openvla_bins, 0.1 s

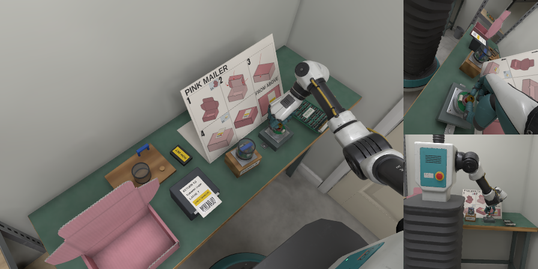R 280 -30 1034, -1 54 84, -84 44 -30, 5, tips 18 31 106, 18 60 107, 6 43 73, -10 41 65, -21 40 58. Base. Camera 1738, 1 -54 -84

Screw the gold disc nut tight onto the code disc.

129 128 128 127 148 161 0 128 128 128 128 129 129 128 128 128 128 128 127 128 128 127 128 128 128
